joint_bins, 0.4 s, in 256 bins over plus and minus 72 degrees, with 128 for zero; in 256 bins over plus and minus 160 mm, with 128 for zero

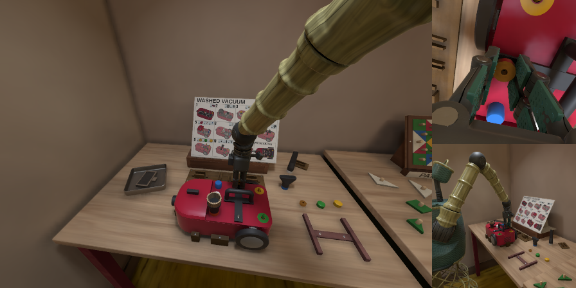R joints 151 -9 31 111 -11 -39 118, 609 93 154, 1 1 -100, -98 -20 -1, 24. Torso joints 589. Base. Camera 135 30 624, 81 28 -52, 33 -94 0

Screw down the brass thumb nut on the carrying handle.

127 130 130 128 122 127 118 87 128 128 128 128
